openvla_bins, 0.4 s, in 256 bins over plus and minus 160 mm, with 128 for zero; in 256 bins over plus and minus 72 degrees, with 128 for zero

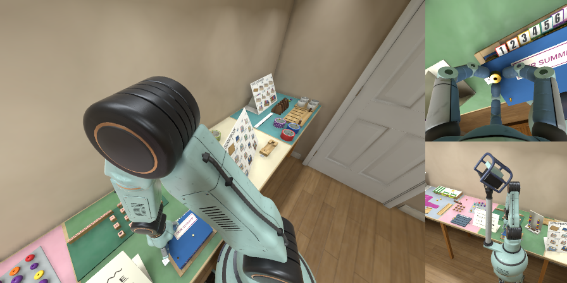R -189 404 579, -1 74 67, 98 12 -12, 26, tips 0 -22 133, 18 10 132, -19 10 132. Base. Camera 741, 0 -74 -67

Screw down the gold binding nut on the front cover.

128 128 128 128 130 130 29 128 133 128 125 126 128 131 126 128 128 128 128
